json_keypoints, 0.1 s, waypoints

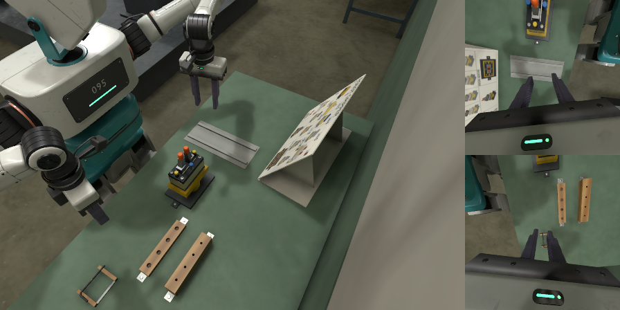R 346 -249 229, 0 0 -100, 97 -26 0, 24. L 346 217 228, 1 0 -100, -96 -27 0, 50. Base. Camera 781 -351 882, -31 52 -80, 86 52 1
{"right": {"points": [345.4, -249.1, 348.6, 324.4, -243.3, 228.6, 366.7, -254.6, 228.6]}, "left": {"points": [345.5, 217.0, 348.2, 312.5, 207.3, 228.1, 379.7, 225.9, 228.4]}, "base": [0.0, 0.0, 0.000]}

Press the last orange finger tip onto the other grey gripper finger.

{"right": {"points": [345.1, -249.8, 348.3, 324.5, -243.6, 228.3, 366.8, -254.9, 228.4]}, "left": {"points": [345.5, 220.5, 348.3, 312.2, 211.0, 228.3, 379.3, 229.6, 228.4]}, "base": [-0.1, 0.0, 0.000]}
